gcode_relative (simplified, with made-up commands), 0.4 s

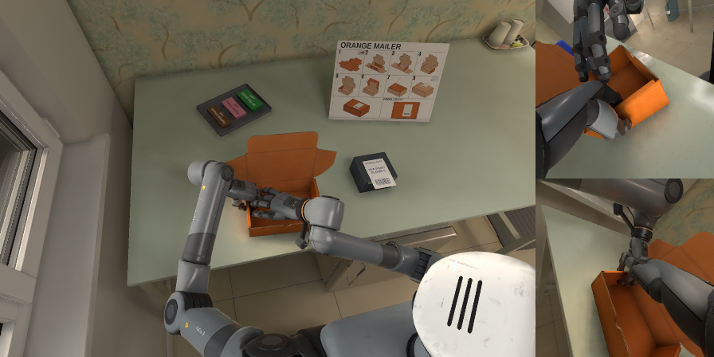R 459 112 1109, 10 8 -99, 78 61 13, 11, tips 62 99 78, 32 130 108, 6 123 123, -21 137 104. L 551 188 1042, -1 -2 -100, 10 99 -2, 4, tips 17 -40 121, 25 -61 124, 6 -61 125, -14 -63 120. Base. Camera 78 243 1938, 53 -14 -84, -23 -97 2

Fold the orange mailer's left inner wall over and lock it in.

T1 G91 G1 X0.0 Y0.0 Z0.0 A0.0 B0.0 C0.0 S0.0
T1 M100 (thumb) -21.0 -26.9 18.4
T1 M100 (index) -4.0 -58.4 -45.5
T1 M100 (middle) 0.0 -76.4 -52.9
T1 M100 (ring) 6.5 -90.0 -50.0
T2 G91 G1 X0.0 Y0.0 Z0.0 A0.0 B0.0 C0.0 S0.0
